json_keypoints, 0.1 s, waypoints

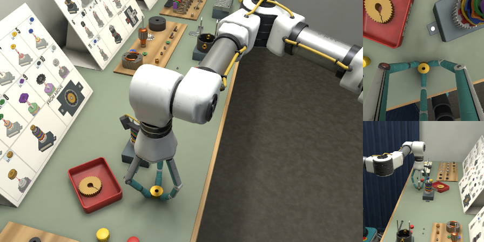R 536 -13 11, 0 0 -100, -75 -66 0, 24, tips 0 -18 198, 15 9 199, -16 10 199. Base. Camera 377 392 643, 19 -70 -68, -95 -31 5
{"arm": {"points": [537.0, -12.9, 131.3, 552.8, 1.9, 11.2, 520.1, -27.0, 11.3], "thumb": [0.0, -17.7, 198.3], "index": [15.2, 9.4, 198.7], "middle": [-16.3, 9.9, 199.1]}, "base": [0.0, 0.0, 0.000]}

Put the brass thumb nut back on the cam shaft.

{"arm": {"points": [536.9, -12.9, 141.3, 547.2, -3.1, 21.3, 525.6, -21.9, 21.3], "thumb": [0.0, 6.1, 189.3], "index": [-14.2, -7.7, 184.5], "middle": [14.4, -9.0, 184.5]}, "base": [0.0, 0.6, 0.000]}
